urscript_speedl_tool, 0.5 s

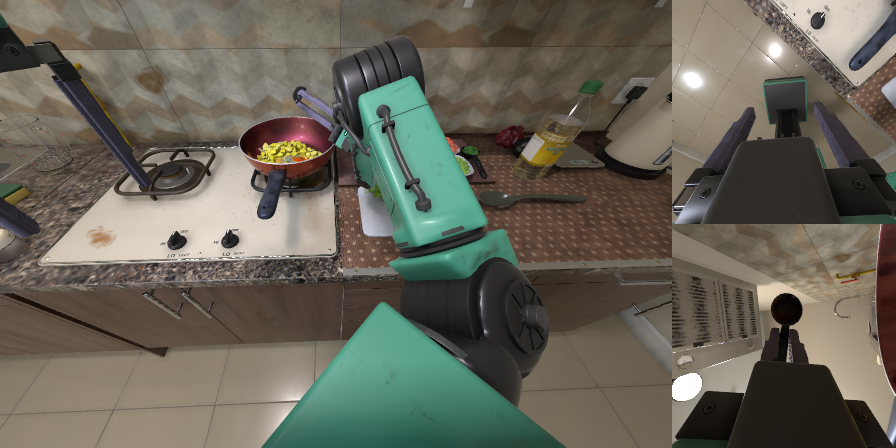R -78 200 570, -84 -43 33, -51 84 -18, 12. L -238 140 161, 0 100 0, 68 0 73, 80. Camera 450, 0 75 67, 100 0 0

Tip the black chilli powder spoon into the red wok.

speedl(in_tool([0.000, 0.000, 0.000, 0.00, 0.00, 0.00]), a=5) # right
rq_move(229) # right
speedl(in_tool([0.000, 0.000, 0.000, 0.00, 0.00, 0.00]), a=5) # left
rq_move(0) # left
